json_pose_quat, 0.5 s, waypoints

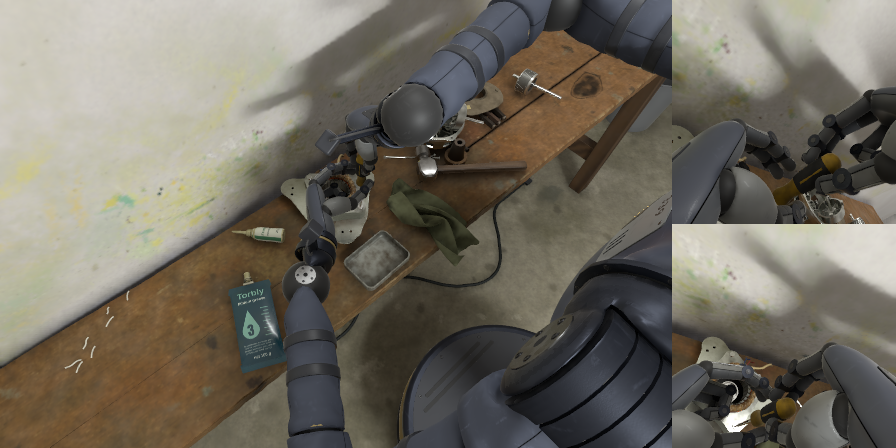R 488 64 192, 0 1 -100, 93 -36 0, 14, tips 15 31 124, 24 60 125, 6 61 124, -10 43 56, -22 41 51. L 493 68 149, -3 -100 -8, -100 3 0, 29, tips 15 -25 124, 24 -68 125, 6 -69 126, -10 -41 66, -22 -40 59. Base. Camera 137 405 783, 41 -33 -85, -66 -75 -3
{"right": {"position": [0.488, 0.064, 0.192], "rotation": [0.005, -0.824, -0.567, -0.005], "gripper": 0.014, "thumb": [0.015, 0.031, 0.124], "index": [0.024, 0.060, 0.125], "middle": [0.006, 0.061, 0.124], "ring": [-0.010, 0.043, 0.056], "little": [-0.022, 0.041, 0.051]}, "left": {"position": [0.493, 0.068, 0.149], "rotation": [0.488, 0.511, -0.527, 0.473], "gripper": 0.029, "thumb": [0.015, -0.025, 0.124], "index": [0.024, -0.068, 0.125], "middle": [0.006, -0.069, 0.126], "ring": [-0.010, -0.041, 0.066], "little": [-0.022, -0.040, 0.059]}, "base": [0.000, 0.000, 0.000]}

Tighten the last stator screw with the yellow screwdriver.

{"right": {"position": [0.491, 0.062, 0.192], "rotation": [0.000, -0.912, -0.409, -0.001], "gripper": 0.000, "thumb": [0.016, 0.041, 0.121], "index": [0.023, 0.055, 0.123], "middle": [0.006, 0.056, 0.123], "ring": [-0.010, 0.042, 0.057], "little": [-0.021, 0.041, 0.051]}, "left": {"thumb": [0.015, -0.024, 0.124], "ring": [-0.010, -0.041, 0.065]}}
